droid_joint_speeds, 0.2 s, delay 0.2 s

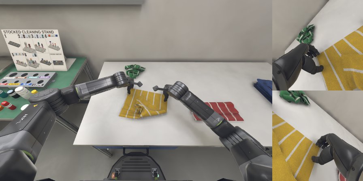R joints 36 36 -43 109 18 -85 56, 504 -202 826, 2 0 -100, 98 -18 2, 44, tips 15 17 125, 21 76 125, 4 76 126, -12 77 122, -27 79 109. L joints 69 24 -83 86 39 -62 56, 568 41 825, 1 -1 -100, -97 25 -1, 44, tips 15 -18 125, 21 -76 125, 4 -77 125, -12 -77 122, -28 -78 109. Torso joints 287. Base. Head 0 47. Camera 94 -1 1374, 65 0 -76, 0 -100 0

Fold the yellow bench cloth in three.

[-0.03, -0.02, -0.02, -0.06, -0.03, 0.07, 0.00, 0.54, 0.000, 0.000, 0.000, 0.000, 0.000, 0.000, 0.000, 0.000, 0.000, 0.000, 0.000, 0.000, 0.000, 0.000, 0.000, -0.04, -0.02, -0.01, -0.08, -0.02, 0.06, -0.02, 0.54, 0.000, 0.000, 0.000, 0.000, 0.000, 0.000, 0.000, 0.000, 0.000, 0.000, 0.000, 0.000, 0.000, 0.000, 0.000, -0.001, 0.000, 0.000, 0.00, 0.00, 0.00]
